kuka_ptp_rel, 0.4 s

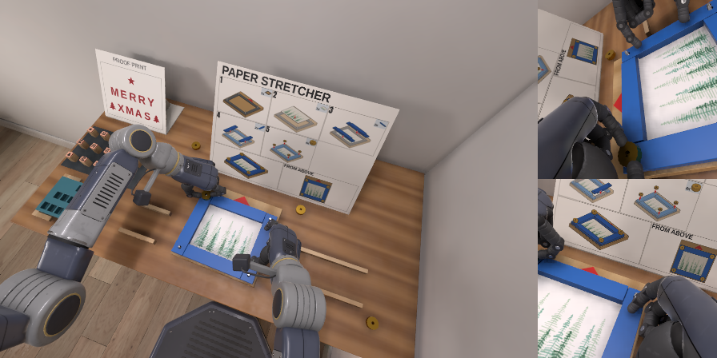R joints -9 -12 -4 100 14 -46 17, 408 -59 846, 1 43 -90, 100 -3 0, 44, tips 17 7 123, 15 89 124, 6 43 74, -10 40 66, -22 39 59. L joints 5 20 -2 71 36 -82 -78, 483 123 835, 0 1 -100, -30 95 0, 10, tips 22 -28 107, 17 -64 108, 6 -44 64, -10 -41 57, -22 -41 52. Torso joints 686. Base. Camera 261 -104 1470, 45 12 -88, 33 -94 4

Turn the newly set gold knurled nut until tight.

R: PTP_REL {A1 -0.01, A2 -0.07, A3 -0.01, A4 0.07, A5 -0.03, A6 0.02, A7 0.02}
R: GRIP(50.1)
R: SET_thumb({thumb_x 1.0, thumb_y -1.9, thumb_z 0.3})
L: PTP_REL {A1 -0.15, A2 -0.59, A3 0.25, A4 0.78, A5 -0.27, A6 0.52, A7 1.46}
L: GRIP(14.0)
L: SET_thumb({thumb_x 1.0, thumb_y 22.2, thumb_z 9.1})
L: SET_index({index_x -4.0, index_y -22.1, index_z 12.1})
L: SET_middle({middle_x 0.0, middle_y 0.8, middle_z 1.4})
L: SET_ring({ring_x 0.1, ring_y 0.0, ring_z 1.2})
